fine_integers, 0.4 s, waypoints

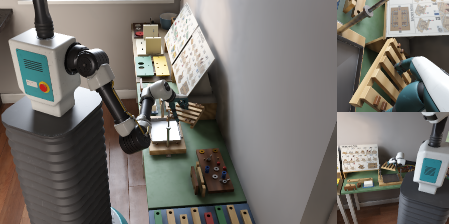R 372 -421 159, 0 -41 -91, 100 -1 1, 88, tips 15 -3 125, 23 101 125, 7 100 126, -10 43 56, -22 41 51. Base. Camera -1023 -911 1195, 76 31 -57, 39 -92 3
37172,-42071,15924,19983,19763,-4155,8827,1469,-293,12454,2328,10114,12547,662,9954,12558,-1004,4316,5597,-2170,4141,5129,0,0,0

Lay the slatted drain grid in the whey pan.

33140,-35541,11448,16965,22014,-3514,7351,1497,1207,12646,2310,9455,12703,617,9057,12595,-1017,4345,5572,-2100,4056,5208,8,6,-1
